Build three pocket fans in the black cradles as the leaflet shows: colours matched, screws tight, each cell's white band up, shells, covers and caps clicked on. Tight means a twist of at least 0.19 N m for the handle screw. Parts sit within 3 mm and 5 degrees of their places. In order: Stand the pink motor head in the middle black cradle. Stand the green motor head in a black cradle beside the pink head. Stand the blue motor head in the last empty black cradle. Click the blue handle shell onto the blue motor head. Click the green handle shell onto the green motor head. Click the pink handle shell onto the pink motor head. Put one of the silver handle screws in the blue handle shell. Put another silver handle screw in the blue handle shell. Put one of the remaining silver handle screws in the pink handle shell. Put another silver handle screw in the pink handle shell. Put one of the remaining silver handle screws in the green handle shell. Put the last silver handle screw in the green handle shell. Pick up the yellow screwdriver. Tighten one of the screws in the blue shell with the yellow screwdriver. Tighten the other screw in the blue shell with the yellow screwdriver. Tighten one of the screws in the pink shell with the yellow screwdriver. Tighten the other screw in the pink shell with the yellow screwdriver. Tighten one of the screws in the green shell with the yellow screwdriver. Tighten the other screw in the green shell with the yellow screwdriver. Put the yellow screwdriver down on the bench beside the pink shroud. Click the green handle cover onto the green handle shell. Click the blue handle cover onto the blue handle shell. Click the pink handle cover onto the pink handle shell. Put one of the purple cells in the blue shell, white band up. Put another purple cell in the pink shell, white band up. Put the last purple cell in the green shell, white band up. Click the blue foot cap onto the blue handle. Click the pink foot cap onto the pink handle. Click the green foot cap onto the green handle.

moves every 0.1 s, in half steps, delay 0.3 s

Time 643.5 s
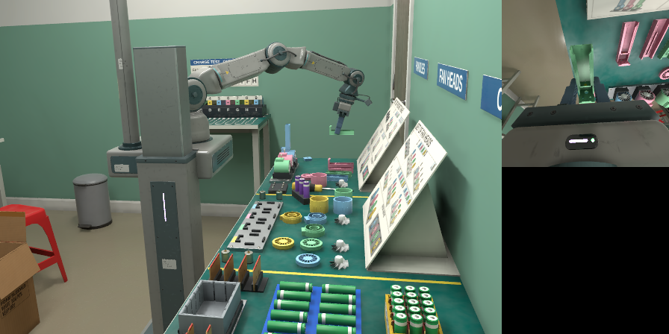C514 R587587740473596504481499402030e522507709

B438500500
B442500500
B451500500
B463500500
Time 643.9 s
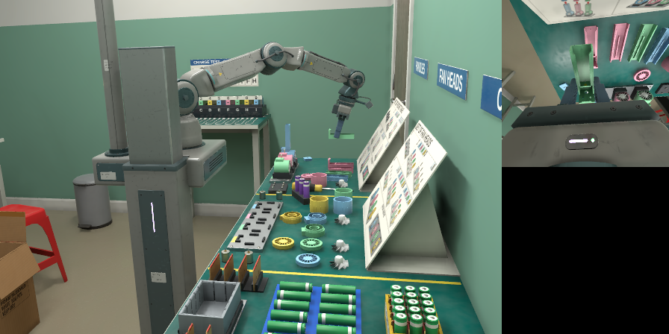C514 R582587716474596504481499402030e517507685

B477500500
hold
hold
hold
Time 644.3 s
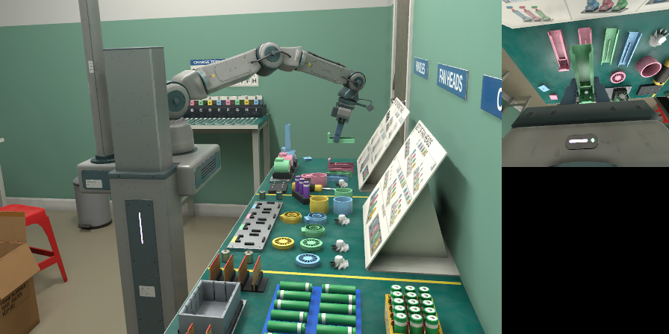C514 R579587699474596505481499402030e514507669

hold
hold
hold
R486496498504506499500
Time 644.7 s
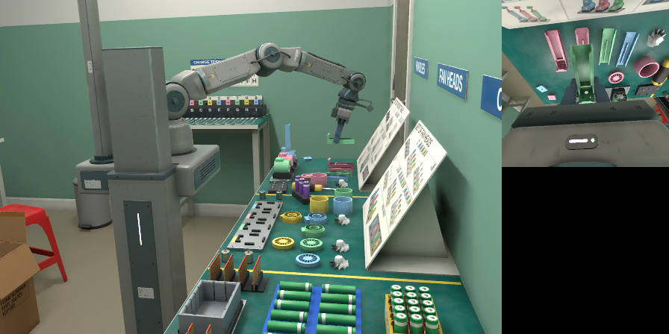C514 R579587700473596504481499402030e514507669

R469490494510512497500
R454488492517520492500
R446494491520526485500
R442496488520532473500
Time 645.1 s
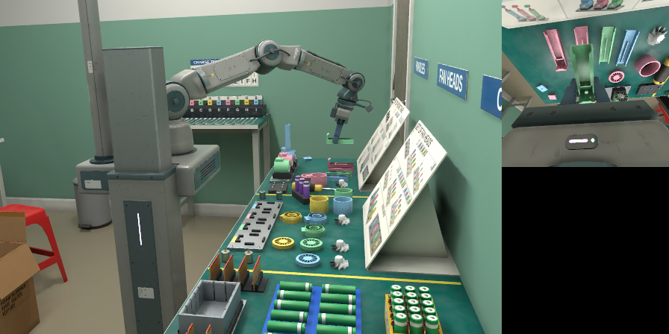C514 R576586699475596509477503403030e511500669

R441496484519534463500
R441496482512534454500
R447498479503532449500
R451498479492526447500
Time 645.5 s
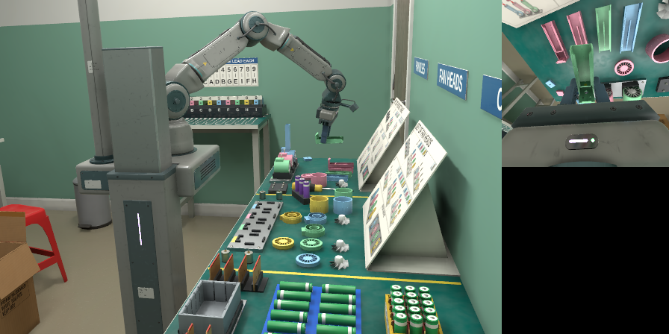C514 R564585697496596527459523412030e498476665

R454496474482522444500
R456496472474516443500
R456494472470512446500e455486523
R456492474466506448500
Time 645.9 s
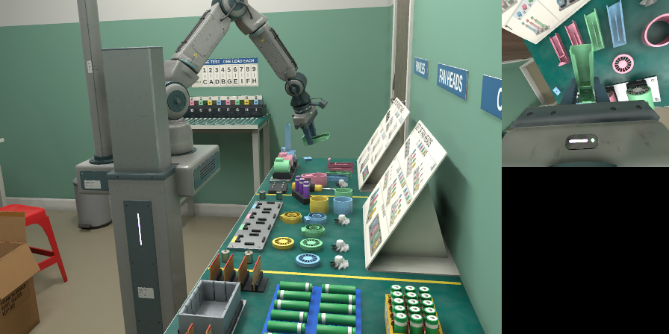C514 R554585693537590521455537419030e483461661

R456492476462504449500
R454492478458502449500
R454490478457500452500
R454492478455496456500
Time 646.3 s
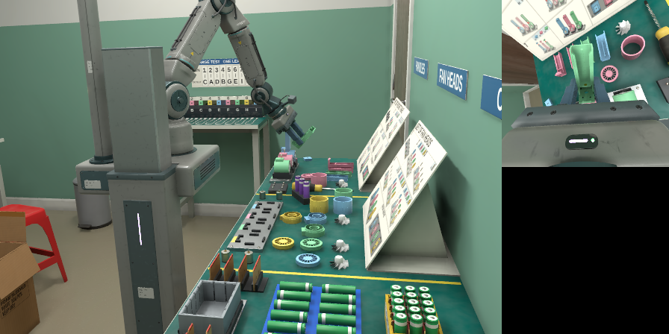C514 R544583687569572500465534413030e473460669

R453492478456496460500
R453494482459494465500
R453496484464492473500
R468508486475494481500
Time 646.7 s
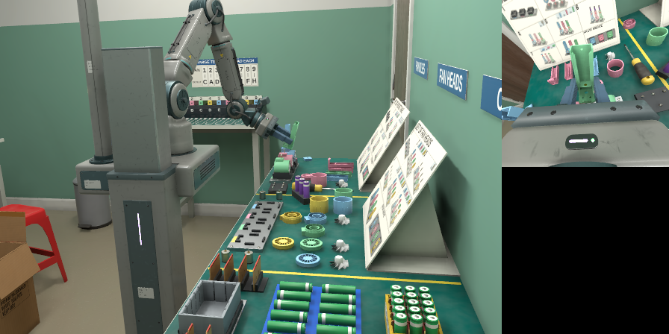C514 R534580682588544483475515404030e462469686

R482520488486498490500
R495518493493500497500
hold
hold
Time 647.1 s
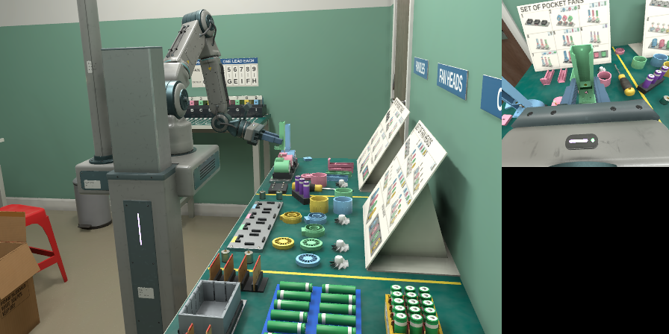C514 R527582679594527480480500402030e456479696

R500502500
hold
R500512500e509512505
R500526500e512524512
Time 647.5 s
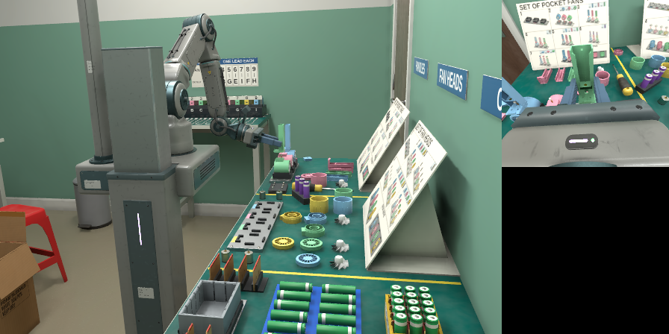C514 R527582679594527480480499402030e456480697

R500532500
R498530500
R498524498
R500518500
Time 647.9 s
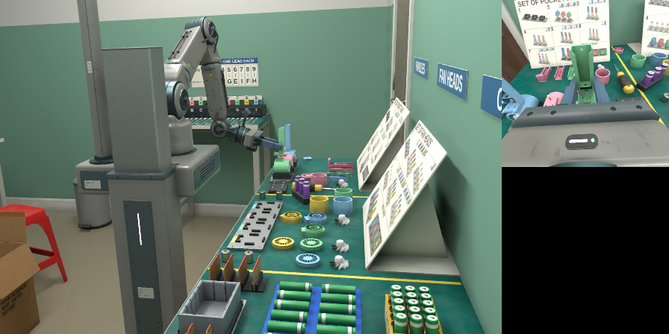C514 R527587679594527480480499402030e458485699

R500514500
hold
R498508500
R498504500
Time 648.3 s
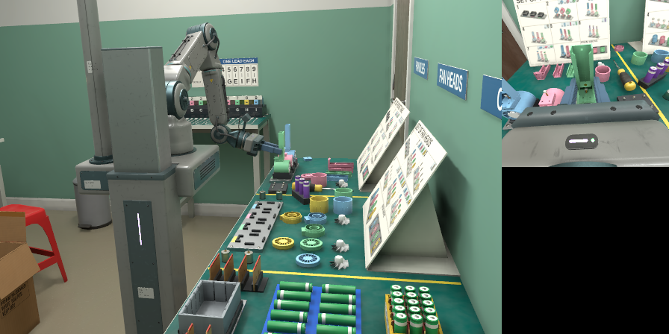C514 R527589678595525480480499402030e458488701

R498498500
R498494500
hold
hold
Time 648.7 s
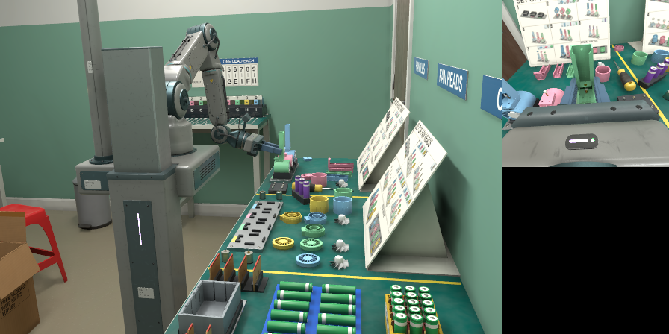C514 R527589679595526480480499402030e458488701

hold
R498502500
R498504500
hold
R498504502
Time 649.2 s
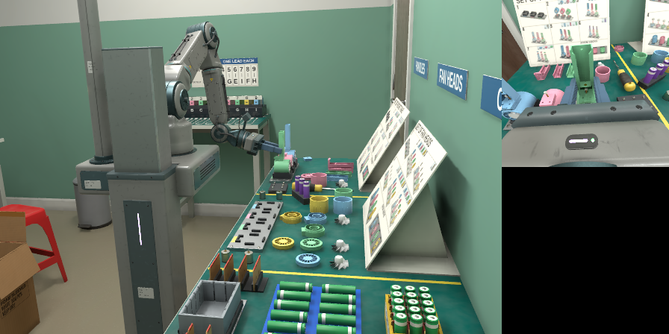C514 R527589678594526480480499402030e458487700

hold
hold
R498502500500500502516
hold
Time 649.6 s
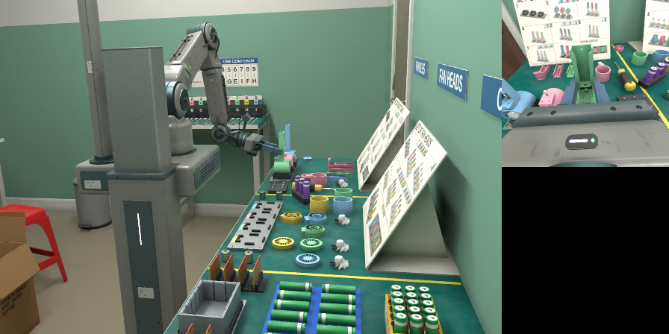C514 R527589679595526480480499402030e458488701

hold
hold
hold
hold
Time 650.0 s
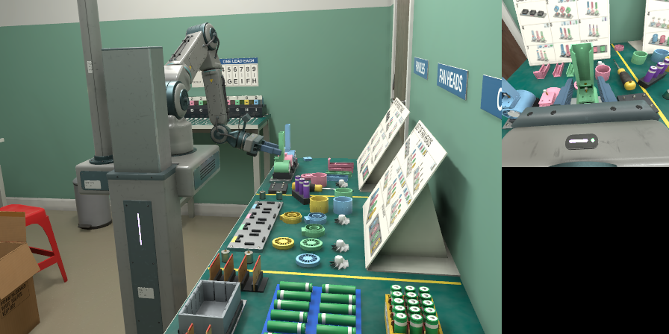C514 R527590679594526480480499402046e458488701

R478490505
R459482512500498502500
R447480538507494507500
R448484562514488512500
R455492585523484521500
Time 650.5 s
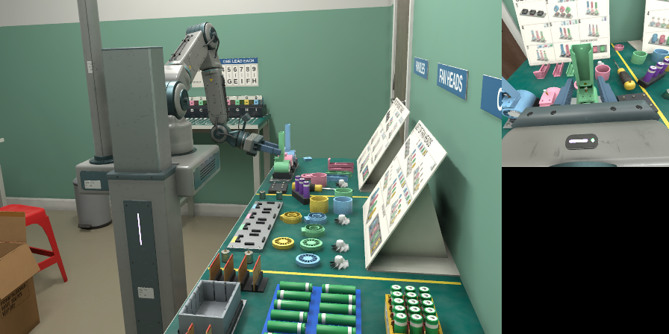C514 R524588679594527480480499402046e455485700

R461500598530482528500
R468504605533482534500
R473506607531480536500e518454457
R475508607530480538500e527462460
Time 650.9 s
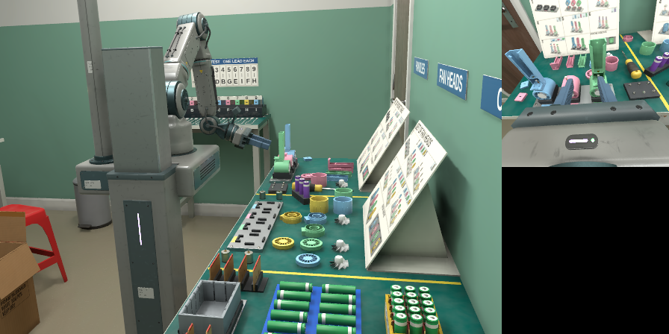C514 R514586693592539493488509401046e450474693

R475508607528482539500e527470464
R483506609526482541500
R495504610524482541500
R517504605520484542500
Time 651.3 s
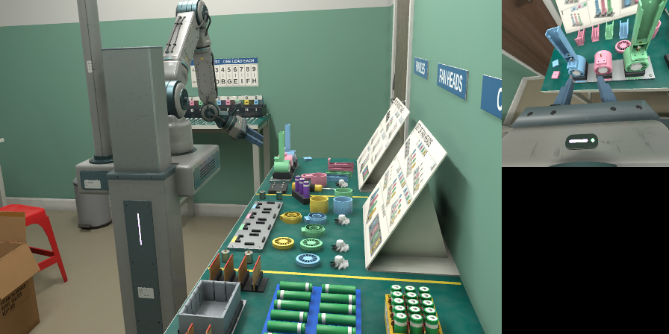C514 R508587715578561515496529404046e454466685

R538506600518486542500
R561504588516488540500
R579506572512488539500
R591504560505488536500
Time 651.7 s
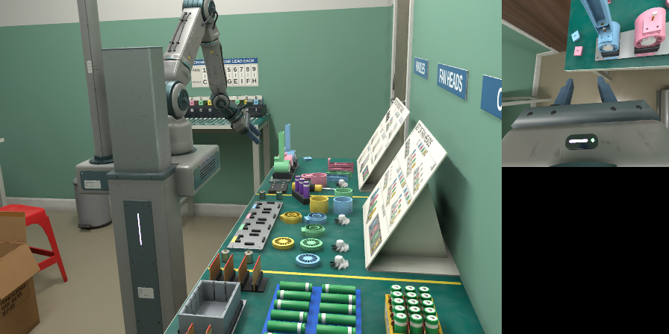C514 R508588738555576533496542409046e463465681

R599504555503486534500
R602502550498484529500
R613504528493484525500
R613508502487486522500
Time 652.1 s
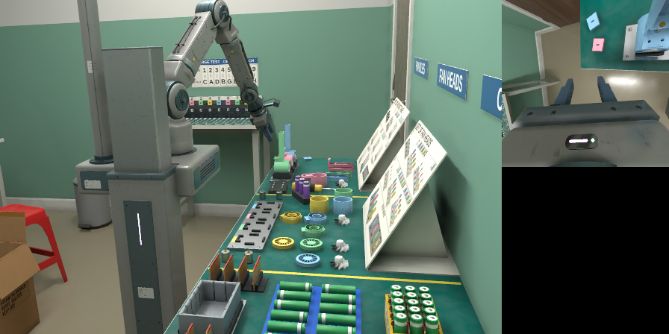C514 R525589752531586542491546412046e469474687

R612512476482490519500
R602516449478494517500
R593516426474498518500
R580516410472502516500
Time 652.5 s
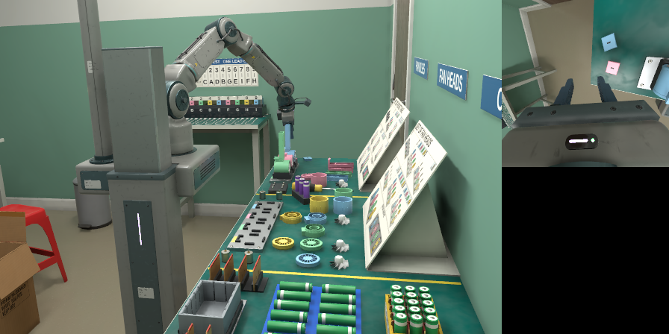C514 R547591757510592537493538408046e482491692

R571518403472504514500
R567518402473506512500
R565518404475508510500
R559518415481510507500
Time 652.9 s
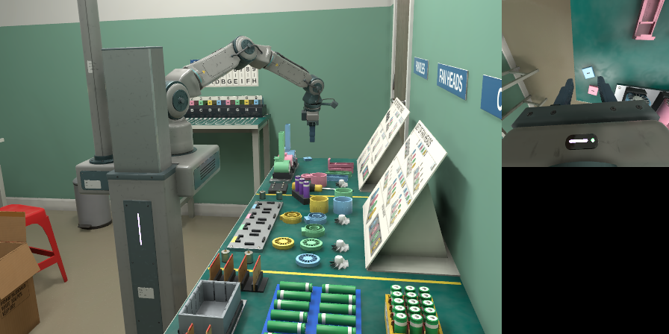C514 R566594741499598519490519402046e497506689

R548522429486510504500
R534528453492506501500
R520534471494504501500
R509524489
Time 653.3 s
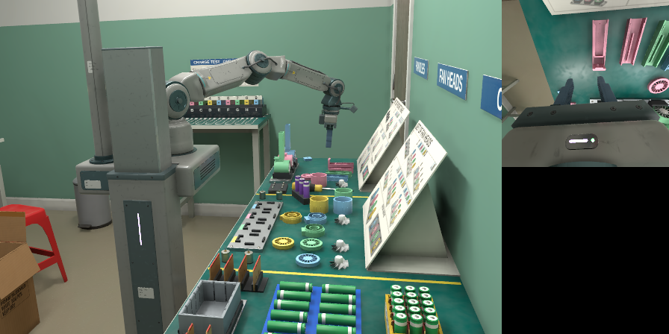C514 R579598722493600504483502402046e508518681

hold
R500498500
hold
R500504500
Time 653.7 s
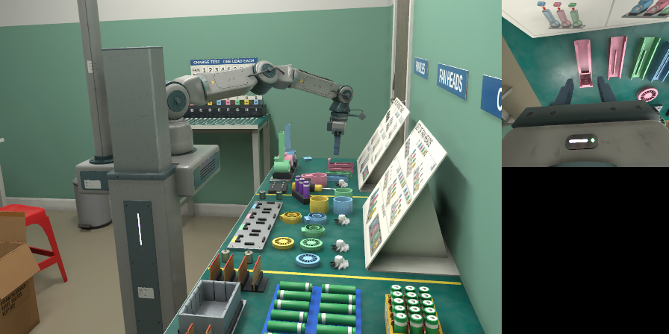C514 R583603717492600500480499402046e510524679

R500520500
R500538500
R498550500
R498550500
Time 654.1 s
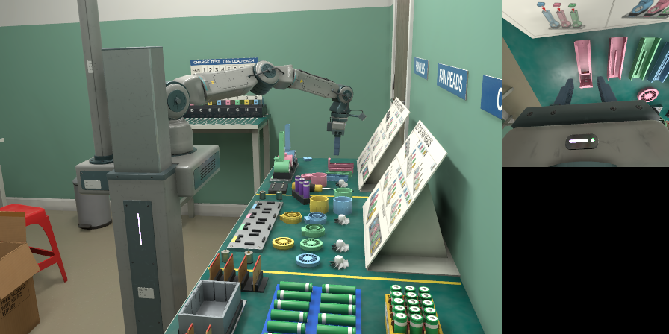C514 R582603717492600500480499402046e510524679

R496540501
R498530500
R498518502
hold
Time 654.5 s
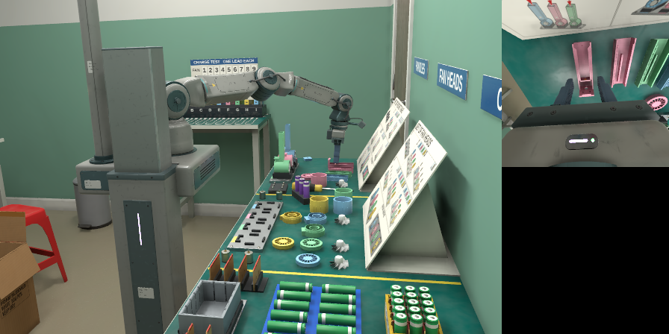C514 R582613717492600500480499402046e511531679

R500498500502500498500
R500498500
R500498500500500500500
hold
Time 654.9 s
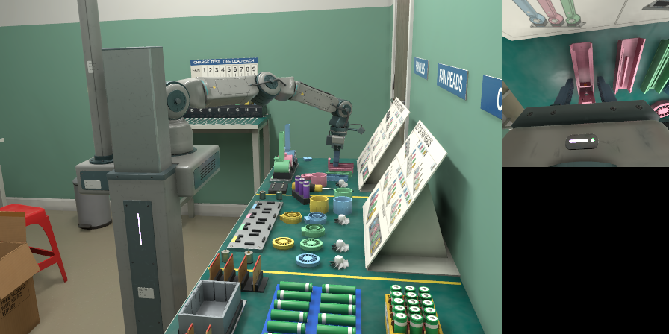C514 R582617717492600500480499402046e511532679

hold
R498500500500500500460
R498500500500500500460
R500500500500500500460
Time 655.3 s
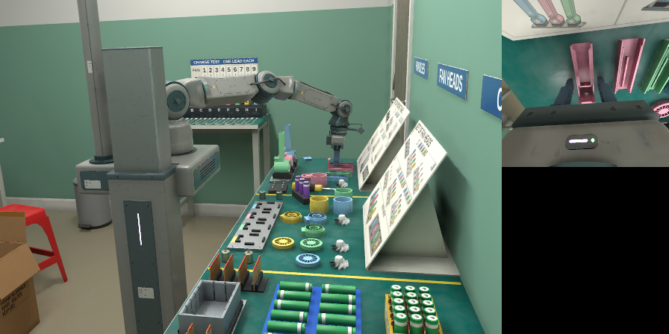C514 R582616717493600501480499402046e511532679

hold
R500496500
R498476500
R498454500502502500500
R492430501510508497500e472412518
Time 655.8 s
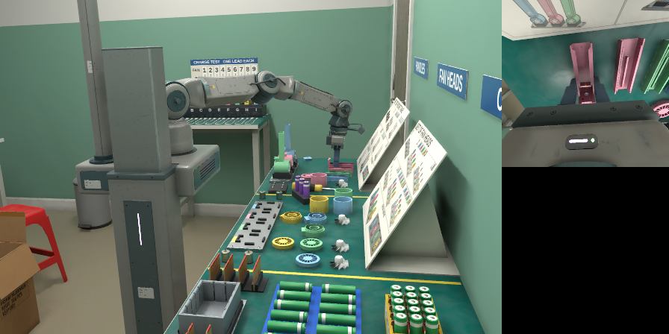C514 R582616717493600501480499402030e511531679

R484416500517516492500e456372520
R476404501526522482500e437342515
R472400500531524475500e427338500
R473402498532526469500
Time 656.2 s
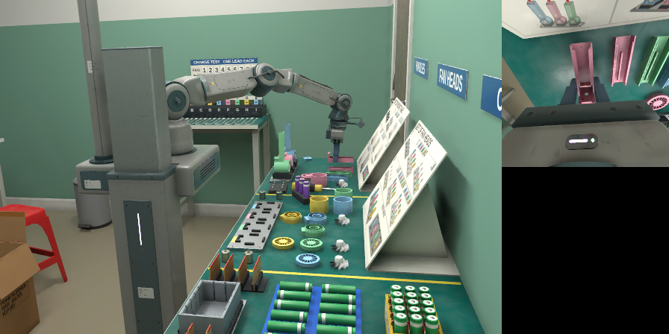C514 R581606717494600506476504403030e506514682

R475404497529524464500
R477408493522524456500
R475408491518522453500
R470412488511522450500
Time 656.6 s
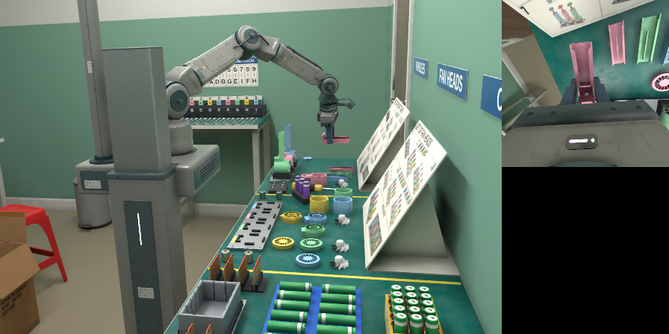C514 R576586717516595527463531412030e491482679

R463418483503522449500
R450430477495522448500
R440440472486520447500
R429464472477518451500
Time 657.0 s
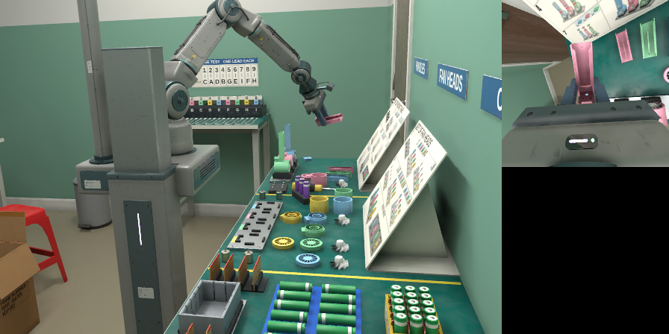C514 R570567716552579532466553423030e476461668

R421488473467516454500e444496534
R423514472460514457500
R431530469456512460500
R440544474452510462500
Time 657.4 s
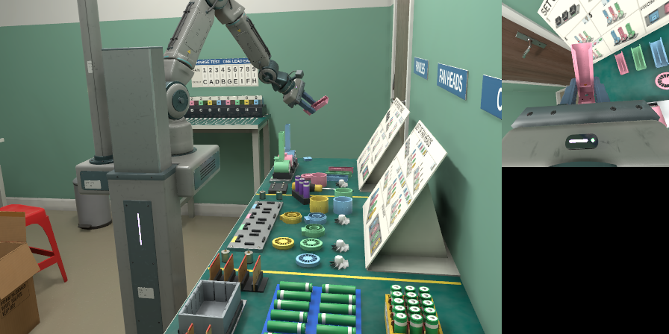C514 R556556710580558516476555420030e465454665

R444552478449510465500
R449562481449510467500
R453564482453508470500
R460562486460506477500
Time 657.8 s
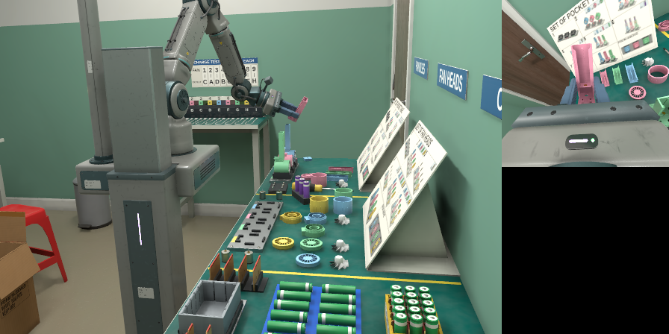C514 R542562704594535495482533407030e459465682

R468558486467506482500
R484554488478504489500
R499548492489502495500
R505528493496500499500
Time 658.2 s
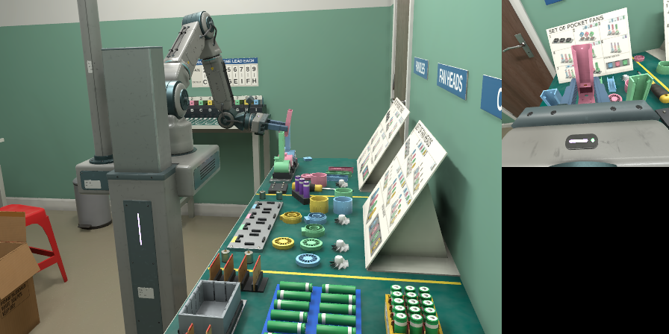C514 R533575701598513482481506402030e454485700

hold
R500500500
hold
hold
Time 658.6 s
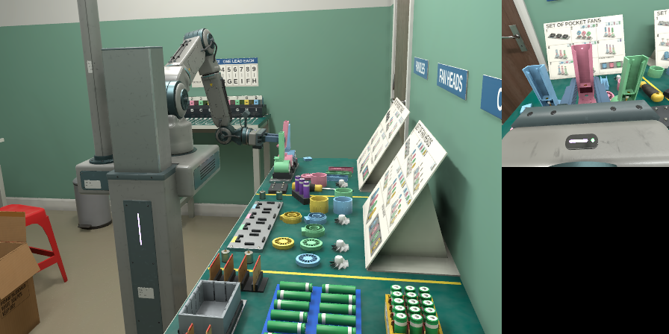C514 R532583699598507480480499402030e455493704

hold
R500508500496500488500
R498518500495500478500
R498528502495500482500
R500530502
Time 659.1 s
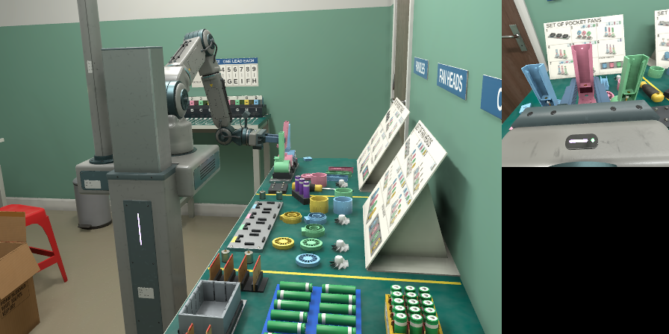C514 R532583699598506480480499402030e454495705

R500526500
R500522500
R498514500
hold
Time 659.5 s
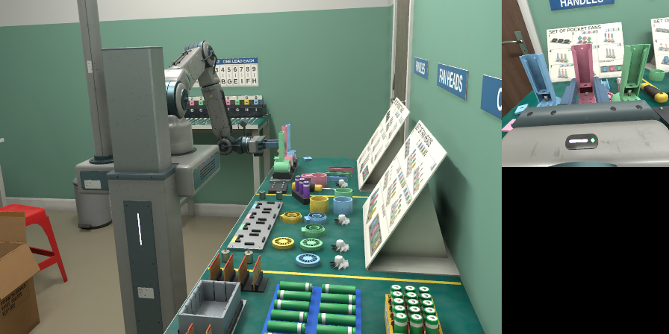C514 R532588699598496480480498402030e454505709

R500508500
R498504500
R498498500
R498494500
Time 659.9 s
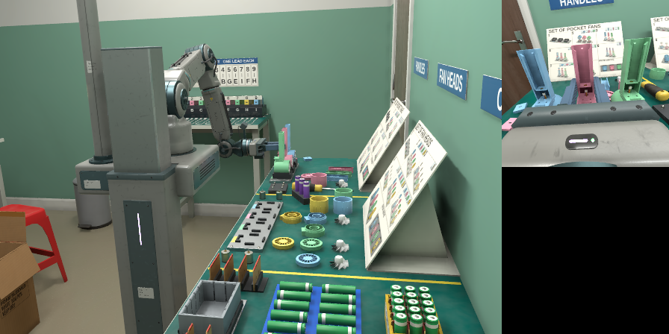C514 R532589699598495480480499402030e454506710

hold
hold
hold
R498502500
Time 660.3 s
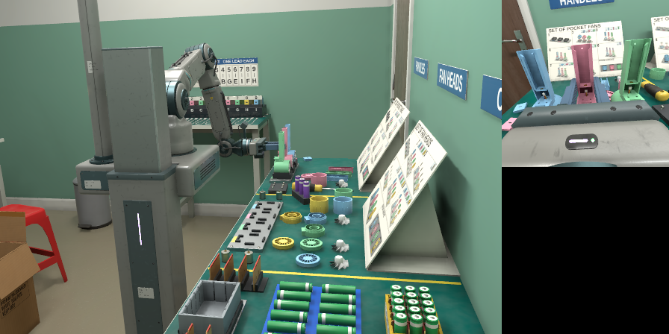C514 R532588699598496480480499402030e454505709

R498506500
hold
R498504500
hold
hold
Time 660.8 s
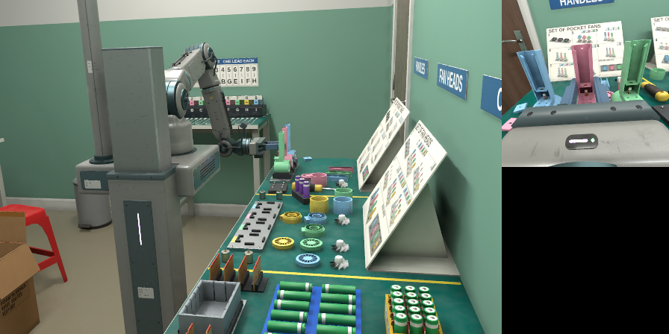C514 R532589699598496480480499402030e454505709

R498502500500500502516
hold
hold
hold
R502500500
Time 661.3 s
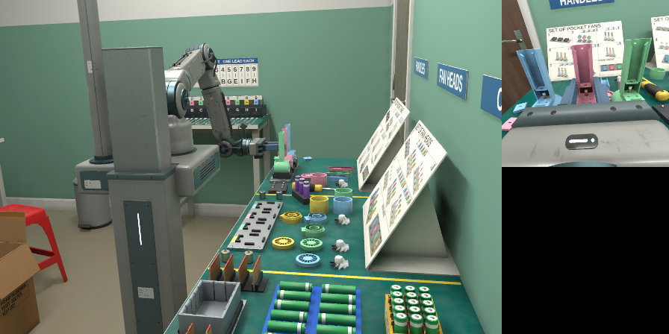C514 R532589699598496480480499402046e454505709

hold
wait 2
R477496505
R453492509
R445480512
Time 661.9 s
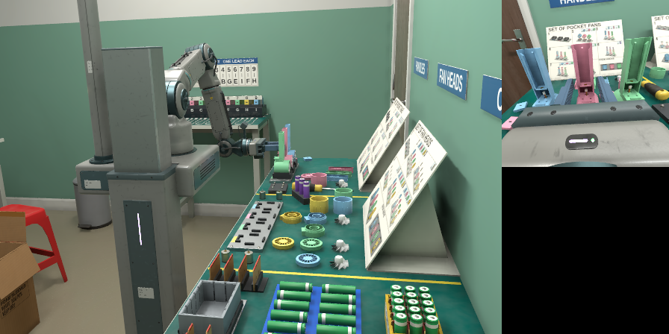C514 R532589700598497480480499402046e454505709

R455468508
R473462506
R488462502
R500474500
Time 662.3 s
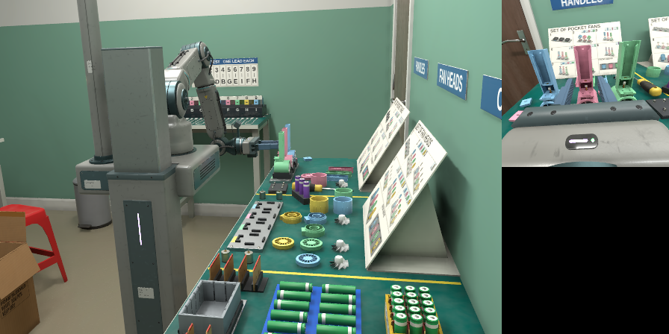C514 R523586701598497481480498402046e448501709

R502490500
hold
hold
B496500500
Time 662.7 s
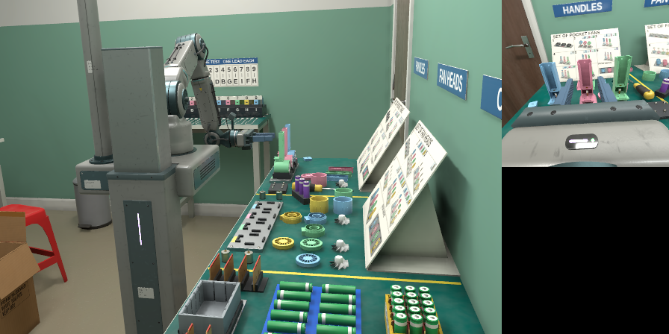C514 R521580702598497480480499402046e446496707

B484500500
B471500500
B466500500
B474500500
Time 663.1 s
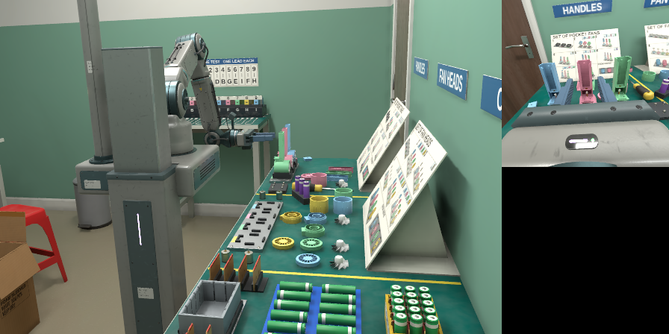C514 R520580700598497480480498402046e446496705

B488500500
hold
hold
hold
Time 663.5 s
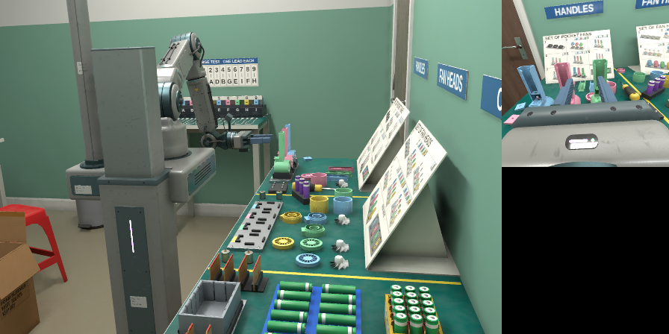C514 R518580689598497480480499402046e444496694

hold
hold
R500472500500500500469
R500440500
